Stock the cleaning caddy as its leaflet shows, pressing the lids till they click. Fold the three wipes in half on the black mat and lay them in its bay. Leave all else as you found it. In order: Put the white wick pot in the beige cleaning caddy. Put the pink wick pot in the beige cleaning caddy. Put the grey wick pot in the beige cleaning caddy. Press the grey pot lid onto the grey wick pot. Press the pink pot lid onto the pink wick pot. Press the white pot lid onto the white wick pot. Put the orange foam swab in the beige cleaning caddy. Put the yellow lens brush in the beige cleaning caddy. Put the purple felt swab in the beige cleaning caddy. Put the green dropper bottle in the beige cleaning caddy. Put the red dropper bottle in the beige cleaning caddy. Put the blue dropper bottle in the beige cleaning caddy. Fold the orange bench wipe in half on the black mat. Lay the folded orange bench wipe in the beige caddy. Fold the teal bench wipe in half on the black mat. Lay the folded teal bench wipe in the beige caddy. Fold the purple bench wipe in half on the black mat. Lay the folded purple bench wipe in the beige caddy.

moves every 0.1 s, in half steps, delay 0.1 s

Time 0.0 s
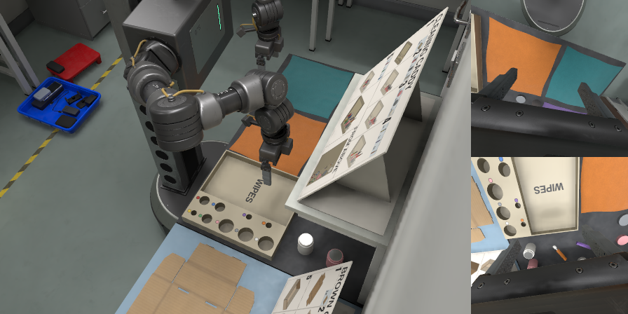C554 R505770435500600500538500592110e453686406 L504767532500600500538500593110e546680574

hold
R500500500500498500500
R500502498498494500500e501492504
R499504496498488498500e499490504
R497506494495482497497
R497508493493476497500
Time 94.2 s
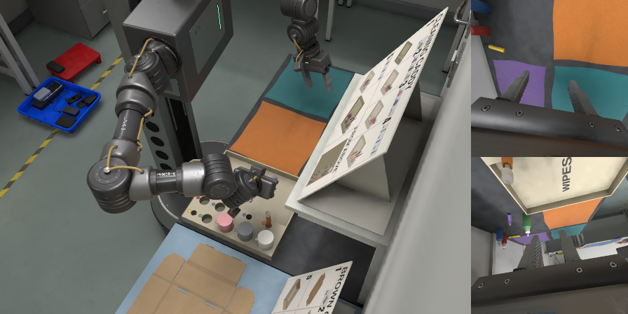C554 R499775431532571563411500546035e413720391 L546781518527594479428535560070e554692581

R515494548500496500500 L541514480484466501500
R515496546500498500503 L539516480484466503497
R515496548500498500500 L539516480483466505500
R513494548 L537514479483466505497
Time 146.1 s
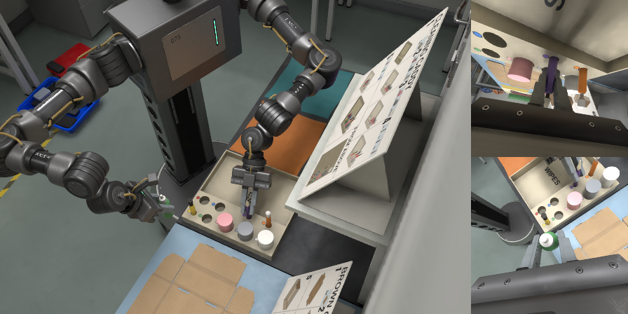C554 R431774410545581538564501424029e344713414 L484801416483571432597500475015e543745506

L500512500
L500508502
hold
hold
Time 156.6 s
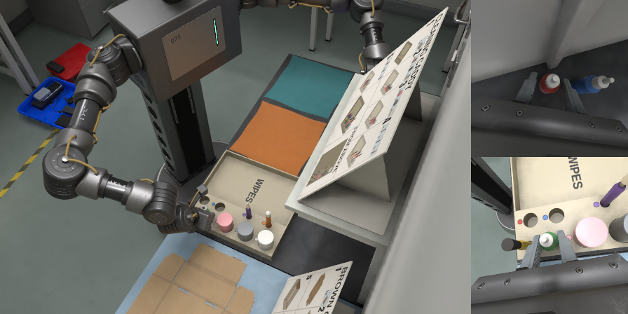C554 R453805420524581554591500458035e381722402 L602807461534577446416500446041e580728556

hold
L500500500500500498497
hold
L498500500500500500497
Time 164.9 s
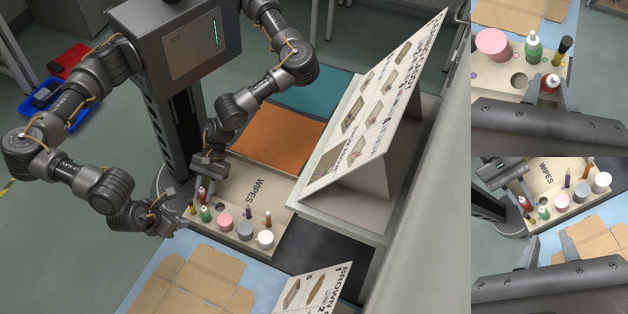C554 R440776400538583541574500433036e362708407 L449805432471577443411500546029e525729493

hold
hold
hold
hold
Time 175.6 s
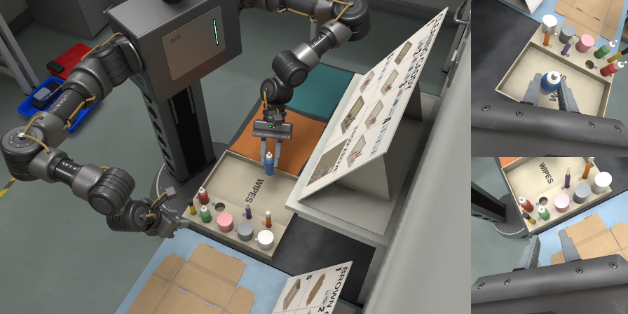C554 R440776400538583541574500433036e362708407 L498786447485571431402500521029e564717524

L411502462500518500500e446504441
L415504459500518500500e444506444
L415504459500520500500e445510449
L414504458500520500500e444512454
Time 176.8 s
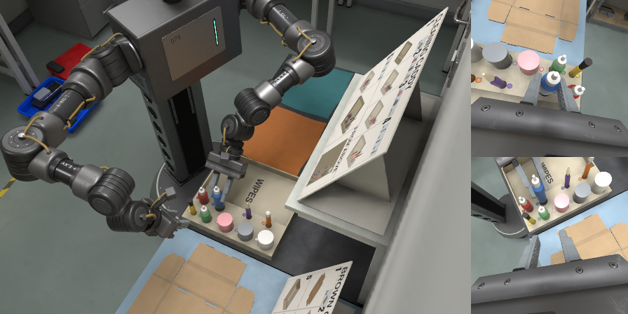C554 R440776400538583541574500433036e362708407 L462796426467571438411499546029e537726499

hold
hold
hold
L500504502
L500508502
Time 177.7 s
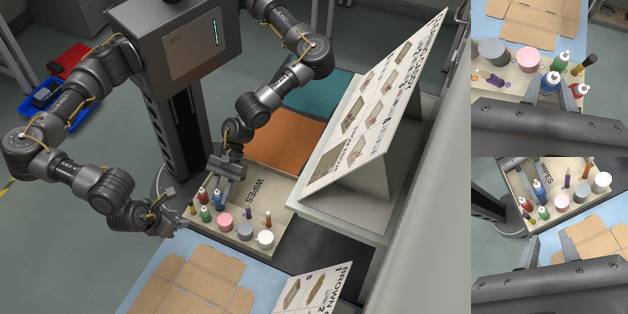C554 R440776400538583541574500433036e362708407 L462799426467571437411500546029e536729499

hold
hold
hold
L500506502
L500512502
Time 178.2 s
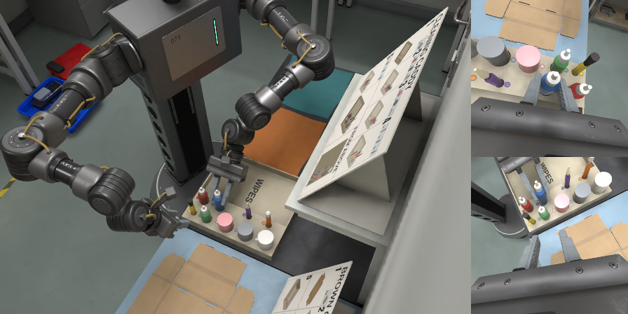C554 R440776400538583541574500433036e362708407 L462800426467571437411499546029e536730499

L500516502
L500514500
L500514500
L500512500
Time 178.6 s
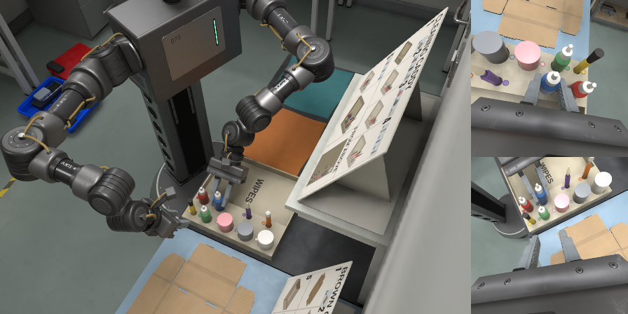C554 R440776400538583541574500433036e362708407 L462803426467571438411500546029e536732499

L500508500
hold
hold
hold
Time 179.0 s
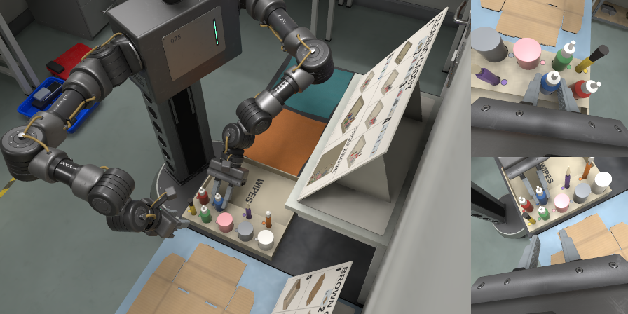C554 R440776400538583541574500433036e362708407 L462805426467571438411499546029e536734499

L500500500500500498508
hold
L500500502500500500500
hold
hold
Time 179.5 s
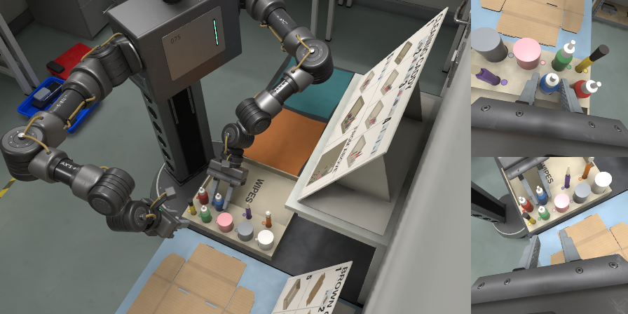C554 R440776400538583541574500433036e362708407 L462805426468571437411500546037e536733499

hold
hold
hold
hold
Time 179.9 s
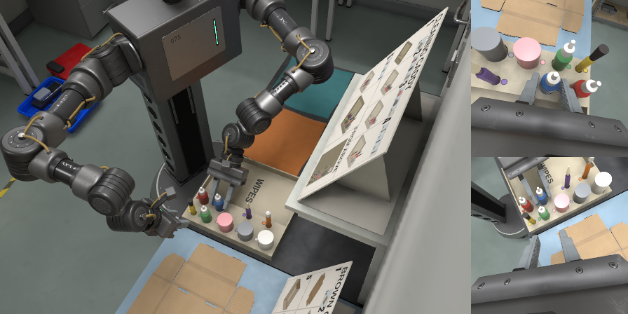C554 R440776400538583541574500433036e362708407 L462805426468571438411500546037e536733499

hold
L500498500
L503490507
L507482515
L512474522
L516468528
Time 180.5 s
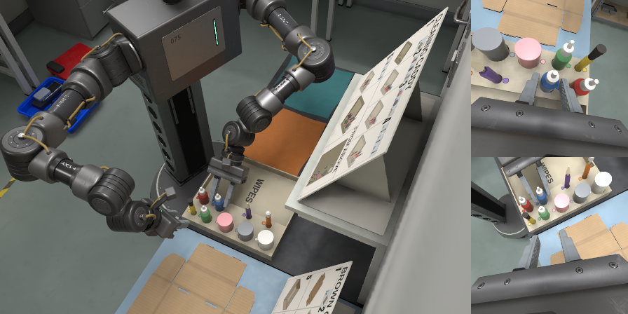C554 R440776400538583541574500433036e362708407 L462803428468571437411500546037e537732500

L519466533
L522466539504498499500
L533468546509494496500
L540472549513492493500
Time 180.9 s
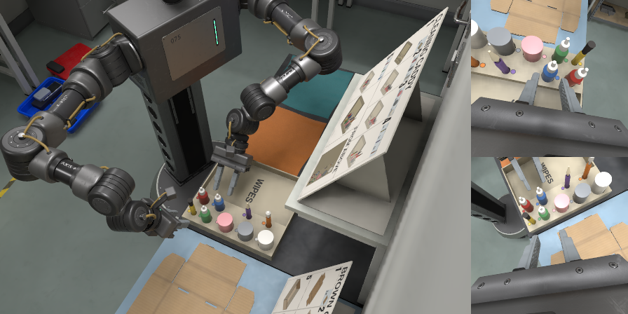C554 R440776400538583541574500433036e362708407 L466796434468572438411500545037e543727503

L530484537511494494500
L511494516
hold
hold
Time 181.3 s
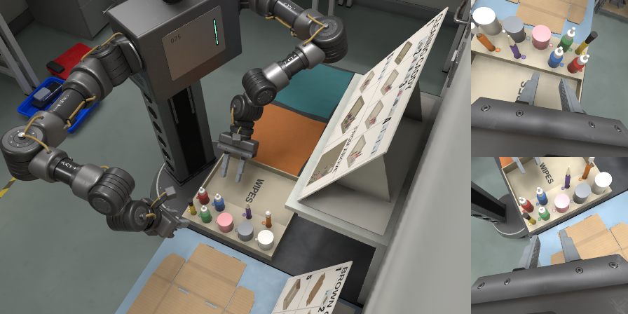C554 R440776400538583541574500433036e362708407 L472793442473576441409500542037e545719505

hold
L526492532511494496503e503464506
L553486561523488492504e509438515
L568482576528482488500e510426520
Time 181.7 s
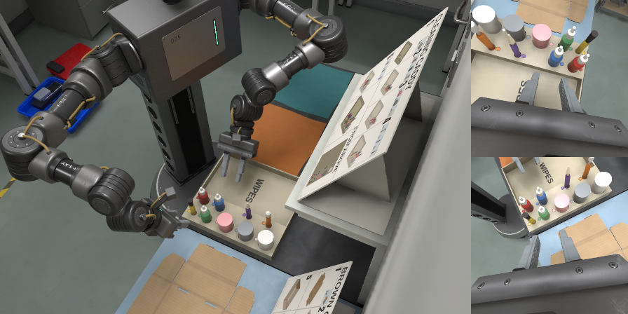C554 R440776400538583541574500433036e362708407 L473792443474578443409499541037e545717505

L566486577531480490504
L563488571529474492500
L555494563526470495500
L546500556522468496500
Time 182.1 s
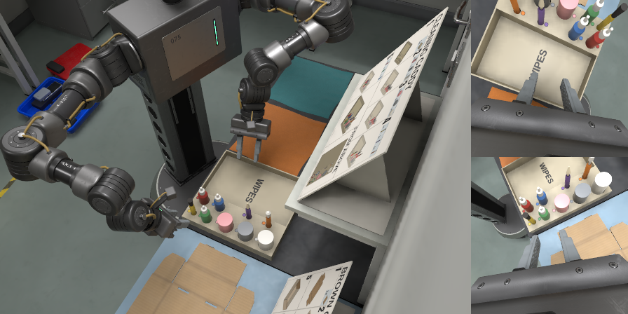C554 R440776400538583541574500433036e362708407 L486789458486589457404498527042e548704510

L540504551520466498500
L535504546518464499500
L535506544518464499500
L533506545516464501500
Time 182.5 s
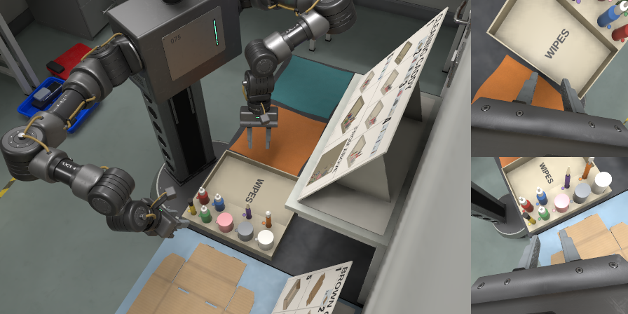C554 R440776400538583541574500433036e362708407 L494789469496595468400497503042e549699512

L533506545516464501500e504484509
L533504543515464501500
L530504541515464501500
L526506538515464501500
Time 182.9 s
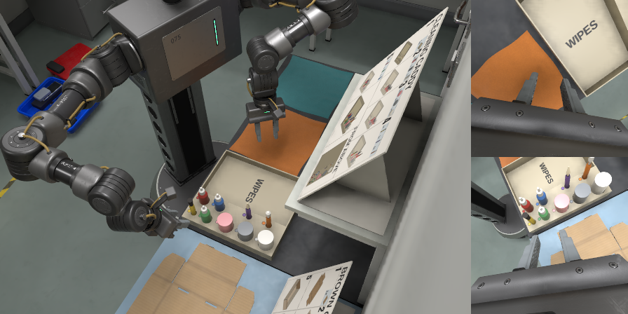C554 R440776400538583541574500433036e362708407 L501790478503598479403498477042e550697514

L523506534513464502500
L518506529509464502500
L513506524507462503500
L508504521505462503500
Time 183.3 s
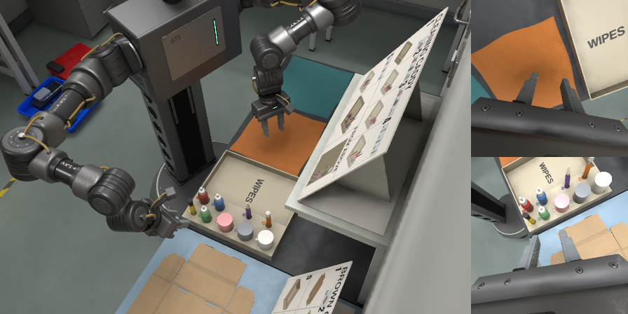C554 R440776400538583541574500433036e362708407 L506792485505599488412499453042e552697516

R500500502 L508504519505462505500
R503500507498502502500 L505506517505462505500
R507500515 L505506517503462506500
R513500526496500503500 L505504517503462504500
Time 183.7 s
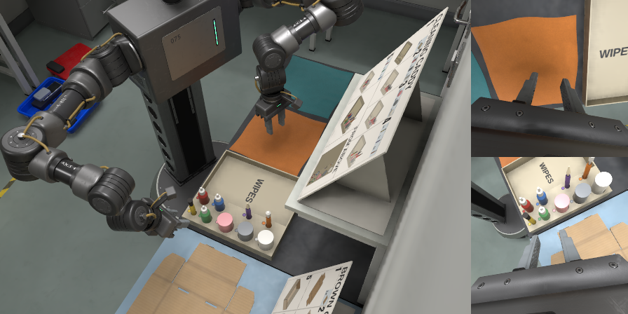C554 R441777400538583541574500432036e362708407 L507793489505600493428499431042e554698517

R519500535495500505503 L507504517503462504500
R527500546493502507500 L505504517505462503500e507500507
R531500553491502508505 L506506519505462505500e510500510
R532500561491502508500 L505506517503462506500
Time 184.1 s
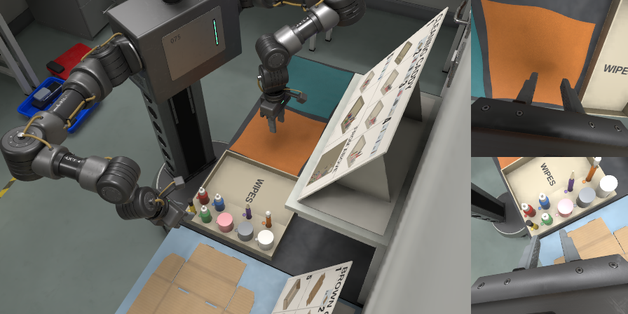C554 R444777407535586538573500432037e363708407 L509794493503600496450499414042e556699519

R533500565491502508500 L505506517503462504500
R535502566492502510500 L503504514503462504500
R535502565490502510503 L500504510502462502500
R535504565490502510500 L500506508502462502500
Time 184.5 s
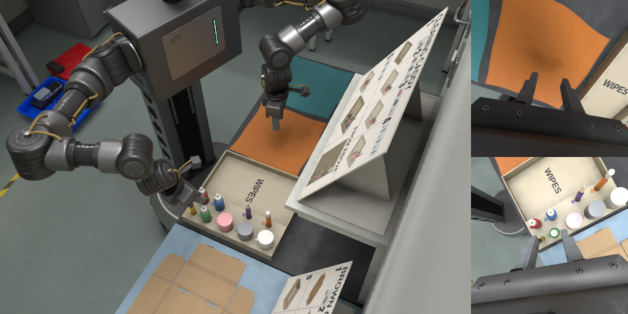C554 R451777420530590532572500431041e369706406 L509795496501600499475499403042e558700521

R535506565488500511500 L498506509500462502500
R533510565488500511500e575474498 L495506507500462500500
R533510567488500512500 L494504503500462500500
R533510565486500513500 L493504503500462500500
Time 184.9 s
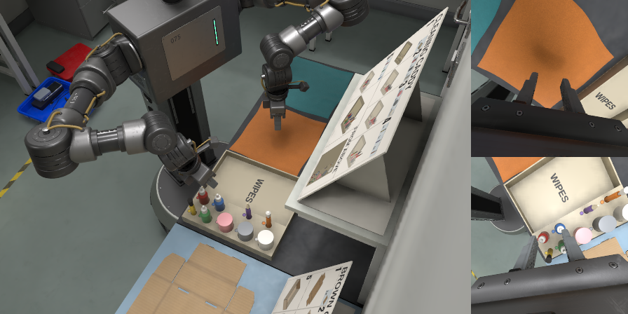C554 R458778433523594523572500430044e382702405 L509796497500600500502500400042e559702521

R531512563487500515500 L493504503500462500500
R531516565487500515500 L493506503500462500500
R531520563487500515500 L494506503500462500500e495500495
R526532560486500513500 L494506503500462500500
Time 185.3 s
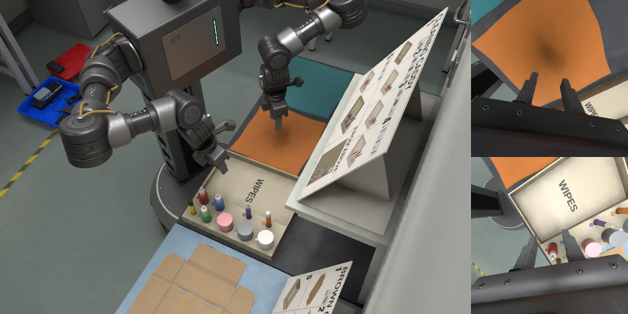C554 R465781446513598514571500430044e404697407 L508797498500600500530500404042e558703520

R519542553486500513500 L493504503500462500503
R511552545490502510500 L493504503500462500500
R505554534491502508500e574522524 L494504503500464500500
R499550525493500507500 L494504503500470500500
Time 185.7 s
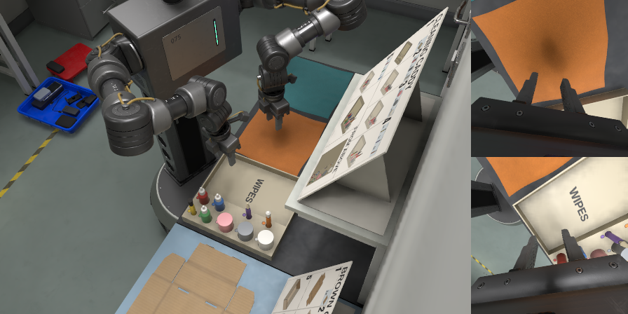C554 R469789458505600505571500430044e426698414 L506798499500600500554500416045e557703519

R498540521495500505500 L494504503500476500500
R499530515496500503500 L496504503500482500500
R500520510496500503500 L498502500500488500500
L498500500500494500500
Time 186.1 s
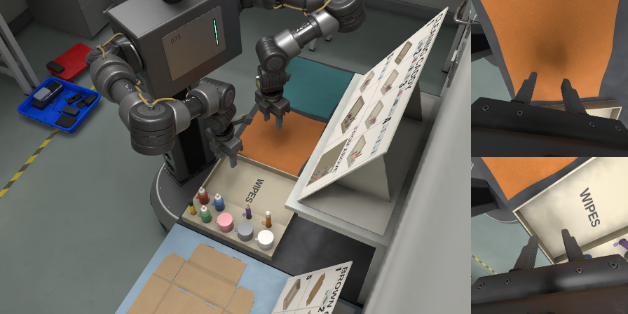C554 R469798462501600501571500429044e436703417 L505799499500600500569500427045e557704518

hold
R500500500
hold
hold
R500496500 L502496500
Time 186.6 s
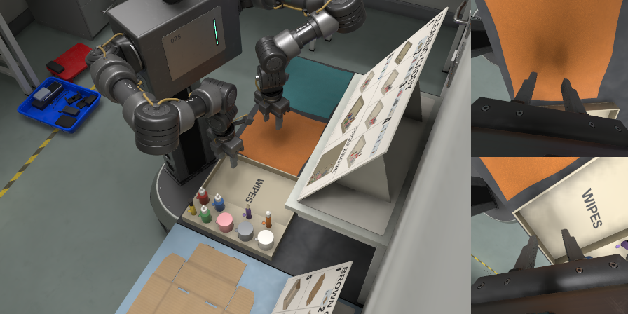C554 R469799463500600500571500429044e438704418 L505799499500600500571500429045e557704518

R500482500e498482498 L500482500e500478500
R500464500e498464498 L500464500e498462500
R500450500e498452500 L500450500e498450500
R498446502e496448501 L500448502e500450502
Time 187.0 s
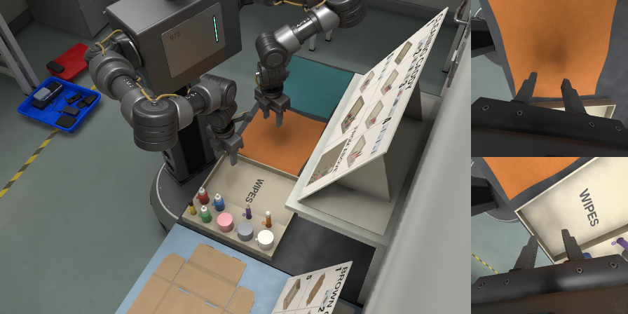C554 R469794462500600500571500429044e437700418 L505794499500600500571500429045e556700518

R500452500e498452500 L500452500e500454502
R500462500e500462500 L500462500e500462500
R500474500e502472498 L500472500e499472496
Re504484497 Le499486496
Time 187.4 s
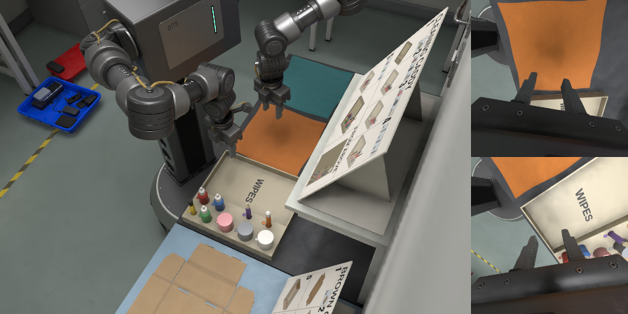C554 R469785463500600500571500429044e437690418 L505785499500600500571500429045e556691519

R500498500
L500502500
hold
hold
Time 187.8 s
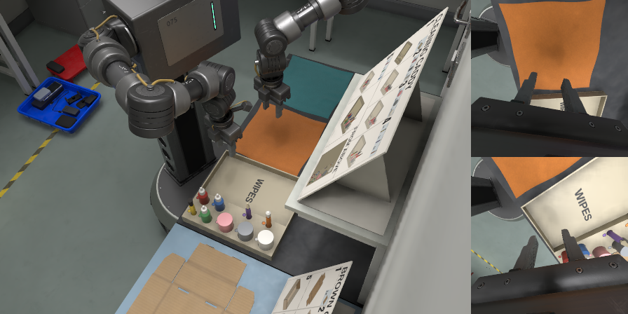C554 R469784463500600500571500429044e438688418 L505784499500600500571500429045e556689518

hold
B498500508
B495500523
B490500541
R503498506 B487499555
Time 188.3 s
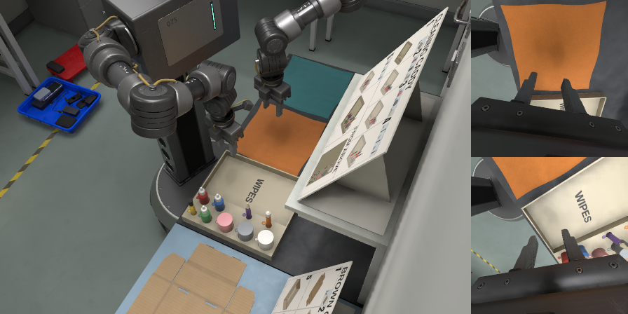C554 R470784464500600500573500431044e440688419 L506784501500600500573500431045e557689522

L502498508 B485499563
B485499564
B486499558
B489499546
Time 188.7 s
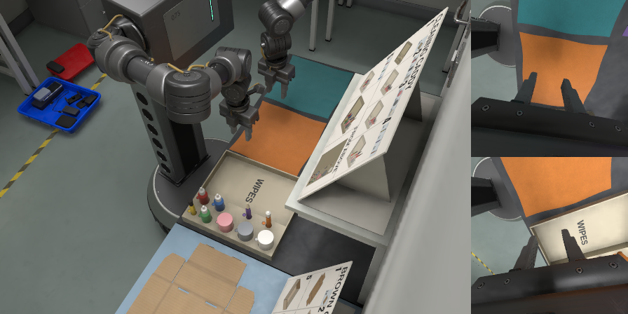C554 R482784478500600500584500445044e460688428 L510784522500600500584500445045e556689550

B493500529
L499500496 B497500511
R499500496
hold
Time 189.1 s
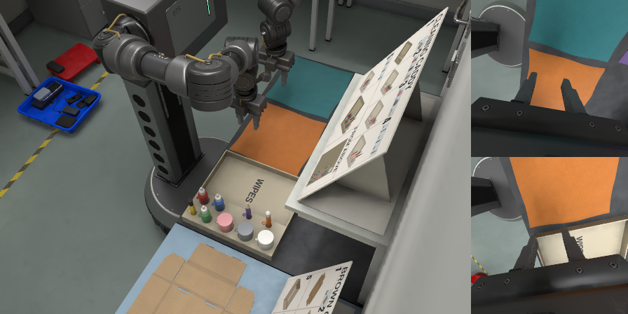C554 R486784486500600499589500454044e469688434 L510784532500600500589500454045e553689565

hold
hold
R498500502 L498502502
R496510503 L496510503
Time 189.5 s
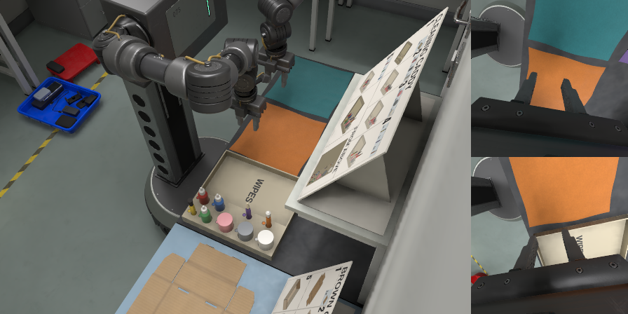C554 R486784486500600500589500453044e469688434 L510784531500600500588500453045e553689565

R493524503 L492522502
R489540506 L489540504
R483554509 L485556507
R478570512 L480572510
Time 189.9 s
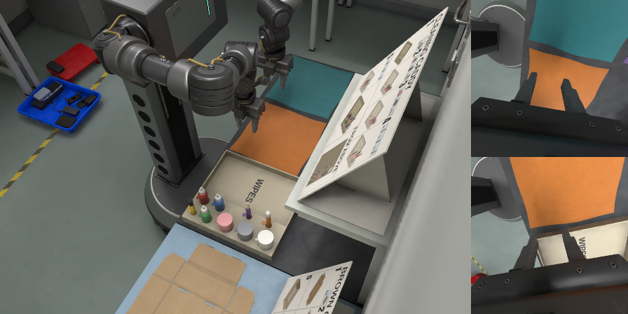C554 R484789486500600500589500453044e470692434 L508788532500600500588500453045e553693563

R474580513 L476580511
R474582513 L473582509
R478576510 L479574508
R485562507 L485562507
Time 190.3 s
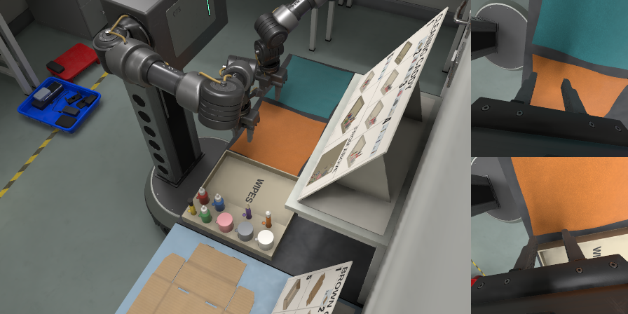C554 R480804489500600500589500453044e474707436 L504804534500600500588500453045e552709558

R493548503e501540504 L493548503e497540494
R498534502 L498534500
R500526500 L500526500
R500518500 L500516500
